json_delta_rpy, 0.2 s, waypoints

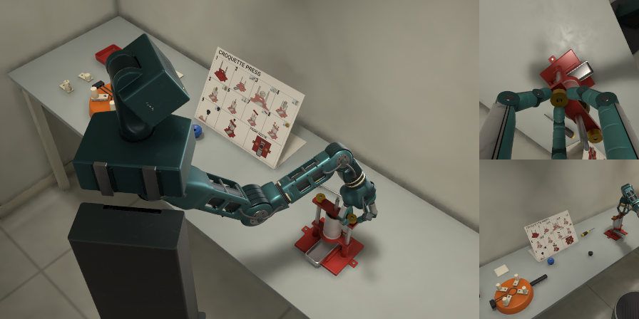R 315 -488 210, 0 1 -100, 26 97 1, 26, tips 0 -22 150, 19 11 151, -18 10 151. Base. Camera -714 -292 1537, 68 9 -73, 11 -99 -1

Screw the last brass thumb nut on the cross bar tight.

{"arm": {"position": {"x": -1.0, "y": -0.4, "z": -0.1}, "rotation": {"roll": -0.5, "pitch": 0.0, "yaw": 21.0}, "grip": 0.07, "thumb": {"thumb_x": 0.0, "thumb_y": 4.0, "thumb_z": 0.0}, "index": {"index_x": -8.0, "index_y": -5.0, "index_z": -3.0}, "middle": {"middle_x": 8.0, "middle_y": -5.0, "middle_z": -3.0}}}
